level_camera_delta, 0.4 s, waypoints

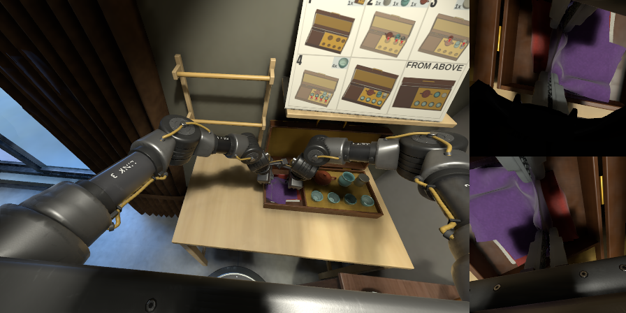R 250 693 413, 3 95 30, 17 -30 94, 8. L 167 689 429, 42 89 20, -17 29 -94, 3. Base. Head 5 52. Camera 757, 0 78 62, 100 0 0

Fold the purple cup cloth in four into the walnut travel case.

R500478479497496500499 L500480477497498500501 B500500500 E500500
